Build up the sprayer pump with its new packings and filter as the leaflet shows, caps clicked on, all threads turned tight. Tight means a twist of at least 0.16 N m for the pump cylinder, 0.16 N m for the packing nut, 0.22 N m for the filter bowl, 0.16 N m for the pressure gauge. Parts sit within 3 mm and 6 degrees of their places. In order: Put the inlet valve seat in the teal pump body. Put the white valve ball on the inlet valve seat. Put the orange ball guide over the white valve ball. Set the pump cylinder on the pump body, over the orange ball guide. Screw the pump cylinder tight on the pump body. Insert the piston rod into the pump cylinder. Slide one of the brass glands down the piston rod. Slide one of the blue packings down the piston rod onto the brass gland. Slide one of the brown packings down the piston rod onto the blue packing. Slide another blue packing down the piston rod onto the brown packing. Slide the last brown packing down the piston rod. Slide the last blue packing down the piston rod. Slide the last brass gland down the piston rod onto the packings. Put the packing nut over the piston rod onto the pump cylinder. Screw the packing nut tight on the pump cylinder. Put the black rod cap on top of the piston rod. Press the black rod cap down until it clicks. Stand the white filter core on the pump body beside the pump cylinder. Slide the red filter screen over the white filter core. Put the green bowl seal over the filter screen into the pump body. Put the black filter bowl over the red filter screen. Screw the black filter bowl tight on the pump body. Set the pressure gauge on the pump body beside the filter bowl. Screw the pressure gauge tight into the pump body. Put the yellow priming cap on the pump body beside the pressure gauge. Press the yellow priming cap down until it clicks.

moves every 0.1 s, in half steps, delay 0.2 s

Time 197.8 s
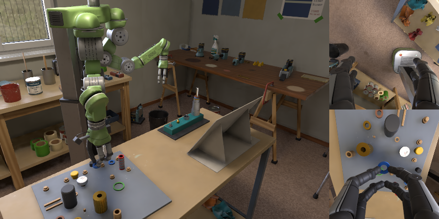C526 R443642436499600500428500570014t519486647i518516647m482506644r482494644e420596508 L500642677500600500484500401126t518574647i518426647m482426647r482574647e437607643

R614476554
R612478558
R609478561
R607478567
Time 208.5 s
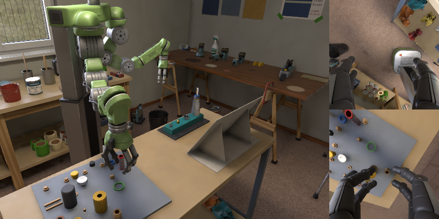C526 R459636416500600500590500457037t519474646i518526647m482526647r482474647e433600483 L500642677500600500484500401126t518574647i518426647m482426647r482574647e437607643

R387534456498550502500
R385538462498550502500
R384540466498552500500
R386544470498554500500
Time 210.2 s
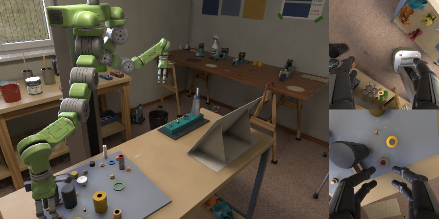C526 R404666396500600500530500404037t519474646i518526647m482526647r482474647e408608473 L500642677500600500484500401126t518574647i518426647m482426647r482574647e437607643

hold
hold
hold
R498512504
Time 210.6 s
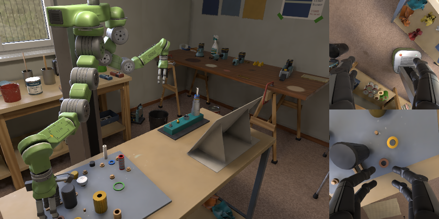C526 R404666397500600500530500405037t519474646i518526647m482526647r482474647e408608474 L500642677500600500484500401126t518574647i518426647m482426647r482574647e437607643

R497528506500502500500
R498540504
R500540502
R500532502
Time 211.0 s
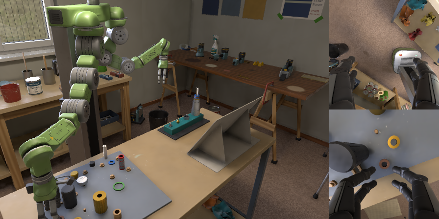C526 R404670397500600500529500404037t519474646i518526647m482526647r482474647e408609474 L500642677500600500484500401126t518574647i518426647m482426647r482574647e437607643

R500524502
hold
R500504504
hold
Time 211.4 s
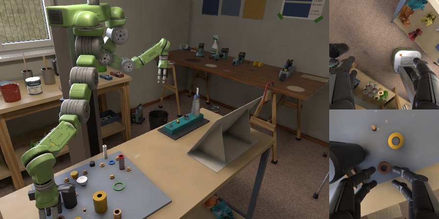C526 R404677397500600500529501404037t519474646i518526647m482526647r482474647e408609474 L500642677500600500484500401126t518574647i518426647m482426647r482574647e437607643

hold
Rt500503500i500497500m500497500r500503500
Rt500508500i500491500m500491500r500509500
R498498500t500512500i500488500m500488500r500513500
Ri500491500m500492500r500508500
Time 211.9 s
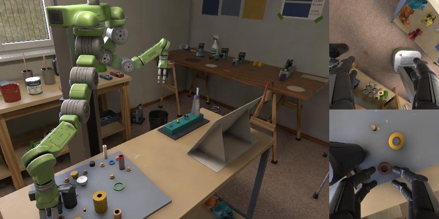C526 R404677397500600500529500404036t519474646i518526647m482526647r482475647e408610474 L500642677500600500484500401126t518574647i518426647m482426647r482574647e437607643

Rt500504499i500494498m500494498r500506498
Rt500503498i500493497m500495497r500505497
Rt500506497i500489496m500490496r500510496
Rt500508498i500489497m500490497r500509497
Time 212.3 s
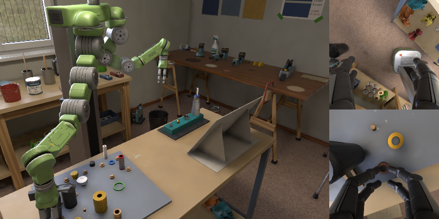C526 R404677397500600500529500404016t519484646i518516646m482514646r482486646e408609474 L500642677500600500484500401126t518574647i518426647m482426647r482574647e437607643

Rt500509498i500488497m500492498r500508498
Rt500510497i500487495m500494498r500506498
Rt500511496i500485494m500494497r500507497
Ri500484494m500492497r500508497
Rt500512495i500483493m500491496r500509496
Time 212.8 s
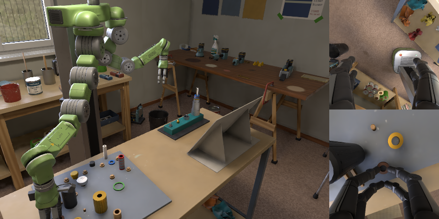C526 R404677397500600500529500404014t519484647i518515646m482507643r482494644e408609474 L500642677500600500484500401126t518574647i518426647m482426647r482574647e437607643

Rt500513495i500482492m500490496r500510496
R500498504t500514494i500480491m500489495r500511495
R500480504
R502454502
R516422505
R535404509
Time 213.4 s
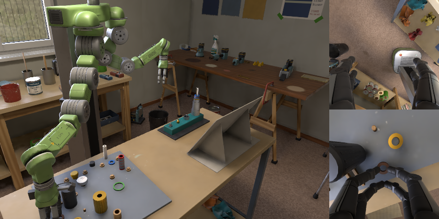C526 R404674397500600500529500404014t519485647i518515646m482506643r482495644e408609474 L500642677500600500484500401126t518574647i518426647m482426647r482574647e437607643

R565404518
R588412524
R604426531
R612436534
